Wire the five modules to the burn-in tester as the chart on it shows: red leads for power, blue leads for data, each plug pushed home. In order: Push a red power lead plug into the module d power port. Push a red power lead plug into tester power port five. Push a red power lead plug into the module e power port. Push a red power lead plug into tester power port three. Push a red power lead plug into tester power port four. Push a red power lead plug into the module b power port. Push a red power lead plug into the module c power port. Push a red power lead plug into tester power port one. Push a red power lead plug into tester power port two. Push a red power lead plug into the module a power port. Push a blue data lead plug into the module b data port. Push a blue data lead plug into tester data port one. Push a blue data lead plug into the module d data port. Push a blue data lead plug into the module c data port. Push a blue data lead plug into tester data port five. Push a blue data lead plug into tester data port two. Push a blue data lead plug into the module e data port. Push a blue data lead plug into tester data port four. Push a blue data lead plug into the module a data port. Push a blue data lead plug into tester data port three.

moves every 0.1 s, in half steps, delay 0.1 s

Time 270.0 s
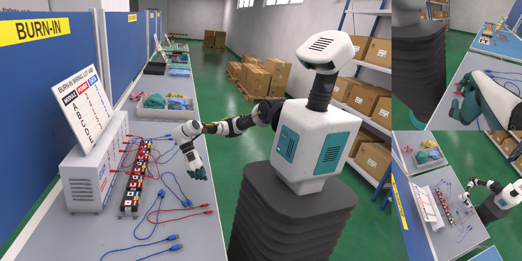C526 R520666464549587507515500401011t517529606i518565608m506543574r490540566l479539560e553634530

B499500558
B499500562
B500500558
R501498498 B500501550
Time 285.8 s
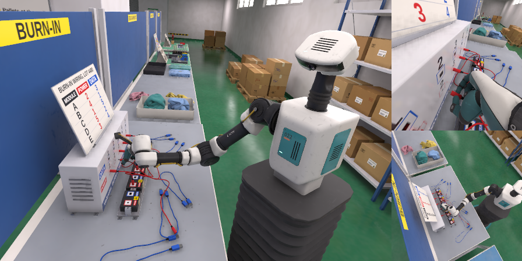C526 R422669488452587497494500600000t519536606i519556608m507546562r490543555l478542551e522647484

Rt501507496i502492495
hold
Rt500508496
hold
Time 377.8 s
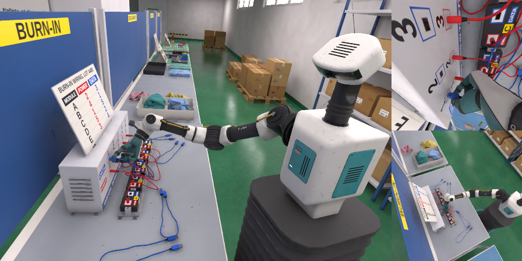C526 R420651467440500420500600500000t514538624i516558625m507545563r490542556l478542551e529628489

R489494496
R485492494
R483492493
R483490493
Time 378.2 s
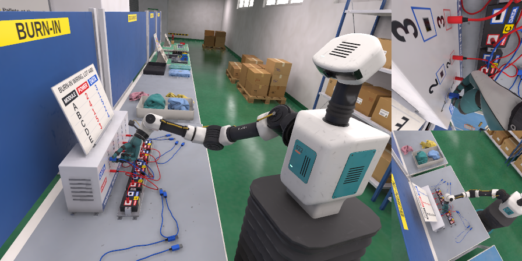C526 R419651467441501420500600500000t513538623i516558625m507545563r489543556l478542551e528628488

R483492493
hold
hold
hold
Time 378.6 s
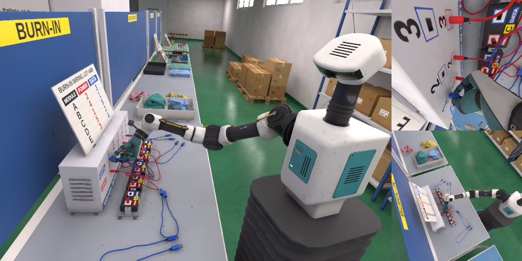C526 R418651467441500420500600500000t513538623i516558626m507545563r489543556l478542551e527628487

hold
hold
R496492495
R500494496
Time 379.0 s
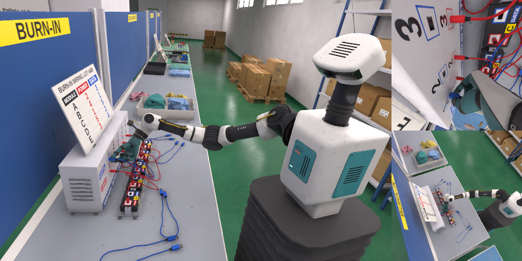C526 R418651467441500420500600500000t513538623i516558626m507545563r489543556l478542551e528628487

R505496498
R508496498
R508496498
hold
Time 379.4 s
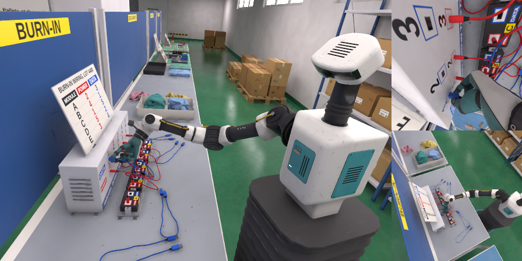C526 R419651467440500420500600500000t514538624i516558626m507545563r489543556l478542551e529628489

hold
R504496497t504529487i506468484
R501496498t503520492i504477490m500500502r500500502l500499501
Rt501501498i501496497m500498507r500499503l501497503
Rt500488501i499510500m500499510r501498508l501498507
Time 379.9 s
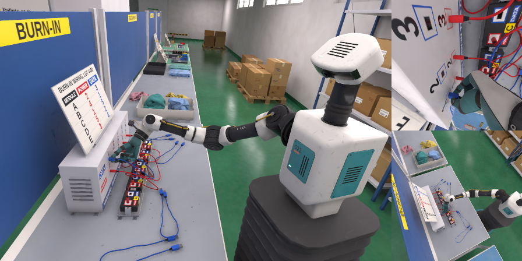C526 R419651467440500420500600500000t514537624i516558626m507545563r489543556l478542551e529628489

R510496503t501487501i499512500r500499505l501499506
R518496510t501487501i499512500m500500505
R528496520t500495500i499505500r500500502l500500502
R534496530t500499500i500501500
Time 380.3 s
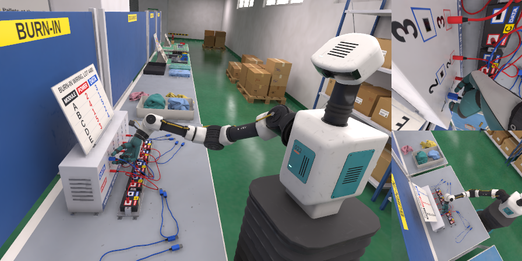C526 R420651468440500420500600500017t515525625i515569625m507544573r490541563l479539558e530628490

R541496538t500501500i500499500r500500502
R549496547t500501500r500500502
R559494555i500499500
R564488558r500499501
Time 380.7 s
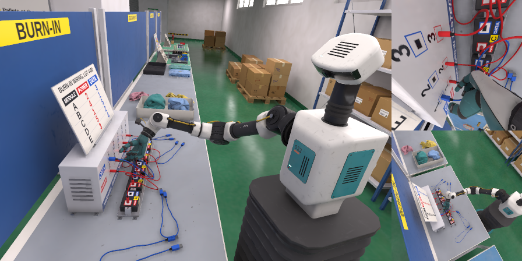C526 R427651475440500420500600500018t515524624i515570625m507543574r490541565l478539559e538626500

R554470539
R540454515
R522456494
R511468488
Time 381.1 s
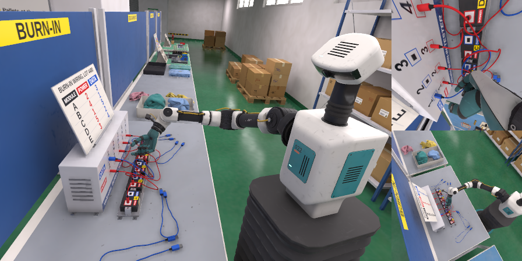C526 R437646484440500420499600500017t515524624i515570625m507543574r490540566l478539559e548613514

R505484491
hold
hold
hold
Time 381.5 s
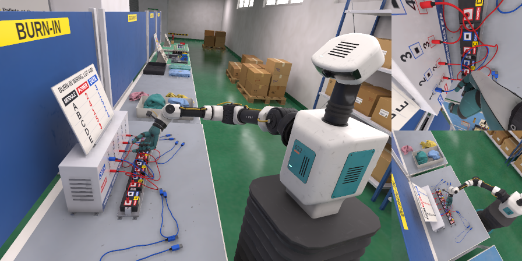C526 R438643482440500420500600500017t515524624i515570625m507543574r490540566l478539559e549608516

Rt500496501i500505501
R502496496t499486502i499517502
Rt500474501i500527501
Rt500472498i500526498
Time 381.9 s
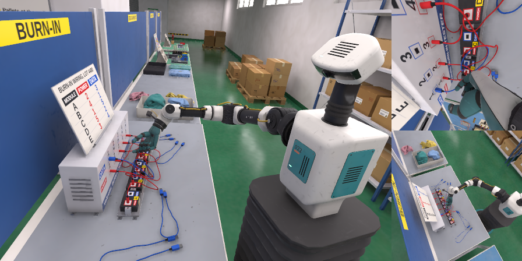C526 R438643482440500420499600500026t515519626i515576627m507543574r490540566l478539559e549608516

Rt501478496i501518496
hold
hold
hold
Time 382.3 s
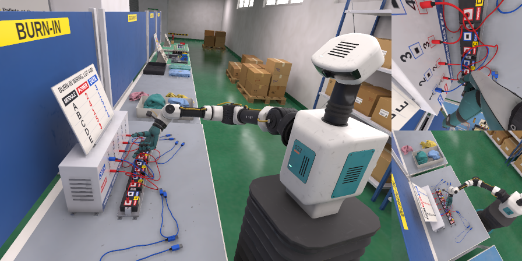C526 R438643482440500420499600500068t515489623i515601625m507543574r490540566l478539559e549609516

hold
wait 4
R506496494505496503500t500515502i500492500
R510498490513490505500t500517499i500489500
R516500484522480510500t500516496i500490499
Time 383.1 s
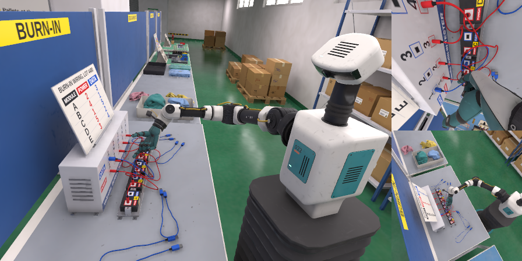C526 R439643482443502418498600504053t515500624i515593626m507543574r490540566l478539559e550608516

R522502476531472515500t500511489i500490489
R527504471540462519500t500511485i500488482
R532506467548456521500t501512488i501490485
R534508466551452523500t501513493i501491493
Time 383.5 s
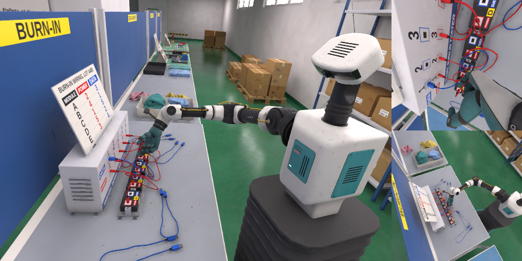C526 R443645477459515410485596523032t516514611i516579611m507543574r490540566l478539559e550608517

R535512469548450524500i501490498
R534514471548448524500t501512499i502488500
R534516471547448523500t501507499i501495499
R534518471546448525500i501495500
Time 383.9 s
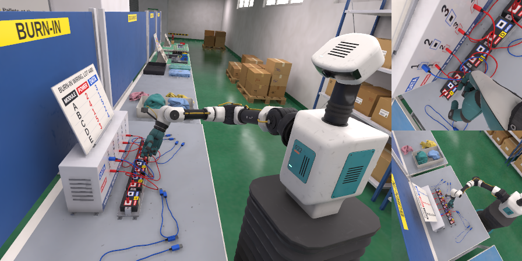C526 R452649471489544411455578544011t517529607i518566608m507543574r490540566l478539559e550610516

R535520474544448524500t500502500i500498500
R532522474543446526500t499497499i500495498m500500499r500500499
R533522473543446526500t500499500i500498500m499500500r500501500
R531524472541446525500t500501499i500497499r500500499
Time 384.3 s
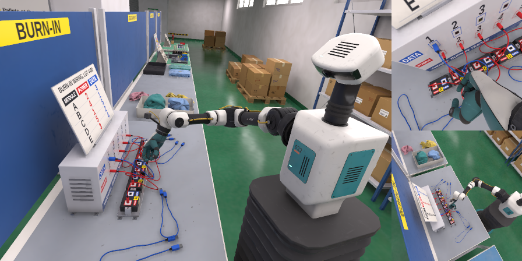C526 R458654467507566425430557543009t517529606i518563607m507543574r490540566l478539559e551612516

R531526472541444525500t501509497i501492497m500500498r500500497l501500498
R531530469540444527500t500501500i500498500m500500501r500499500l501500500
R532532467540444527500t501505499i501496499m500500499r500500499l500500499
R534532464537444527500t500498502i499505502m500500502r500500502l500500501
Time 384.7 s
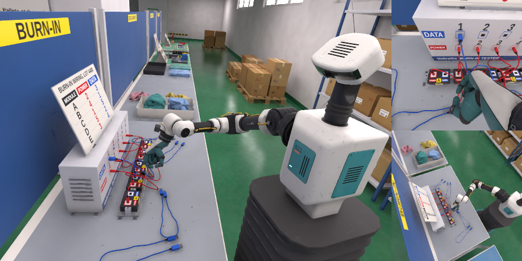C526 R465662463517588455407530522002t518534605i519558606m506543573r490540565l479539558e555623512

R534534462536444526500l500500501
R536540458536446526500
R537544454534448525500
R538546452531450526500t500499500
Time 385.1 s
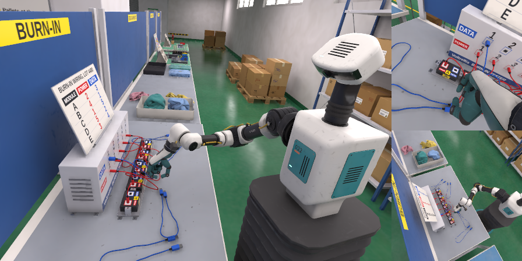C526 R472670456512598483401510491005t518533606i518562607m506543575r490540566l479539559e561639502

R538546455529456523500
R535544457523464520500
R529540463517472514500
R520530477511484508500
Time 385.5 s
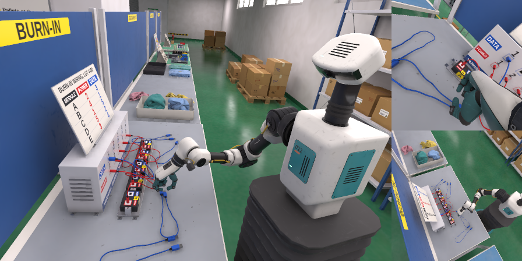C526 R478679449500600501406500467006t518532606i518562607m506543575r490540566l479539559e571653488

R511520488505492503500
R503512495
hold
R499498497
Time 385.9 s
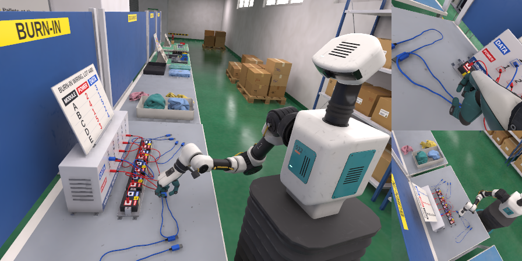C526 R480682448499600503407500463006t518532606i518562607m506543575r490540566l479539559e573656484

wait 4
R499498497
hold
hold
hold
R505514491
R508530486
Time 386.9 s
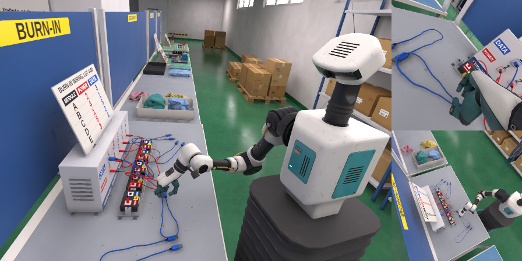C526 R479682448499600503407500463006t518532606i518562607m506543575r490540566l479539559e574656483

R510542482502498501500
R508540481
R507536488
R503530495
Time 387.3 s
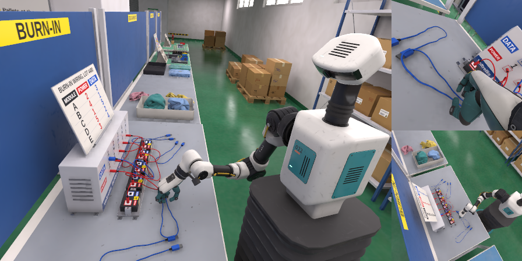C526 R481689445499600504407500463006t518532606i518562607m506543575r490540566l479539559e577660477

R501528498
R499524497
R501514498
R501506498
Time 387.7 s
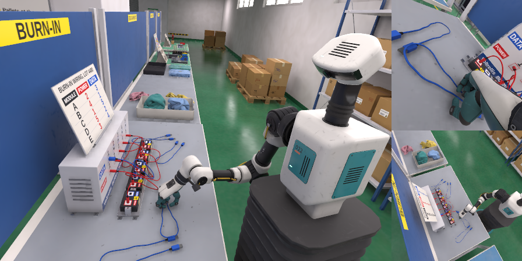C526 R481696444498600504407500462006t518532606i518562607m506543575r490540566l479539559e579661474

Ri500500501
Rt500505500i500496501
hold
hold
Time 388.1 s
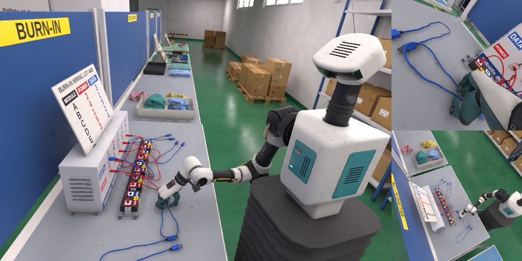C526 R481695444497600503407499462003t518534606i518561607m506543575r490540566l479539559e579661474

Ri501496500
Ri501496500
hold
Rt500496500i500496501
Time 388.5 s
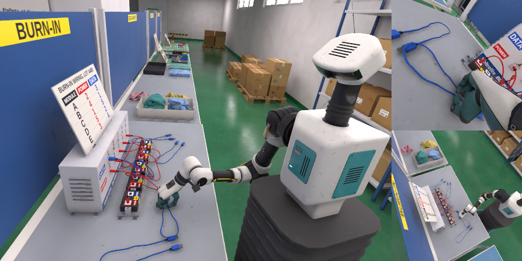C526 R481696444497600503407499462000t518537606i519557607m506543574r490540566l479539559e579661474

hold
Ri500496501
Ri500496501
Ri500496500
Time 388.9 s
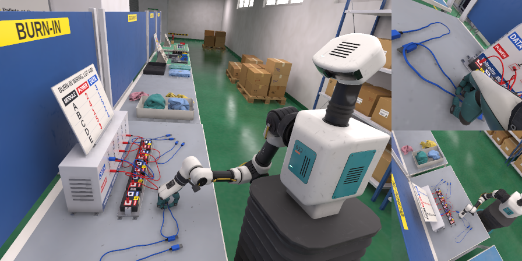C526 R481695444497600503407499462000t518534606i519553607m506543574r490540566l479539559e579661474

Ri501496500
Ri501496500
Rt500501500i500500501
Rt500506498i500497498m500500498r500501498l500500499
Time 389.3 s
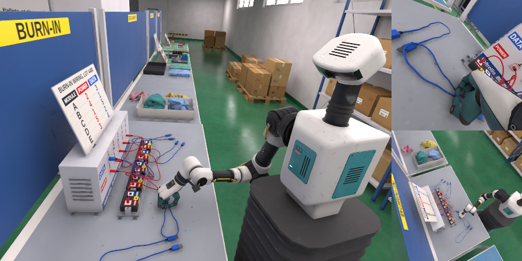C526 R481696444498600503407499462000t518533606i520548606m506543574r490540566l479539559e579661474

Rt501510496i501494496m500500497r500500497l501500497
Rt501510496i501493496m500500497r500500497
Rt501510496i502492496m500500497r500500497l501501497
Rm500500497r500500497
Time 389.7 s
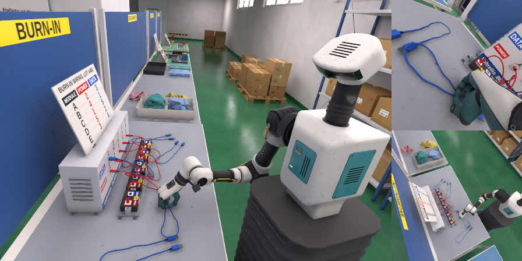C526 R481696444498600503407499462000t518536606i520549606m506543571r490540563l479539557e579661474

Rt501510495i501492495m500500497r500500497l500500498
Rt501511495m500500497r500500497l500500498
Rm500500497l500500498
Ri501491495m500500497r500501497l500501498
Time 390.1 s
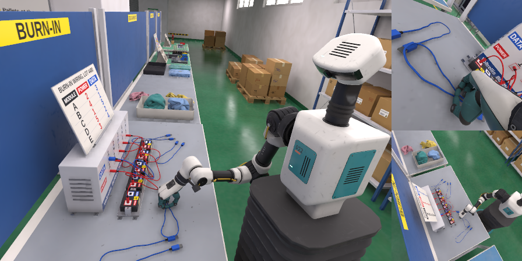C526 R481696444498600503407499462000t518536606i520549607m506543568r490540560l479540554e579661474

Rm500500497l500501498
Ri501491494
Rm500501498r500501499l500501499
Rl500501499
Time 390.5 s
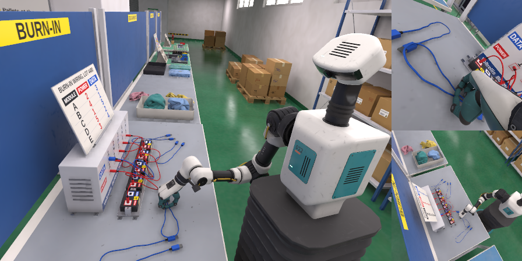C526 R481695444498600503407499462000t518536606i520549607m506544564r490541557l478541551e579661474

Rm500501499r499501499
R504502500m500501499r499501499
R510496503
R517494507500496500500r500501499
R523492512500490500500
R526494512500480500500
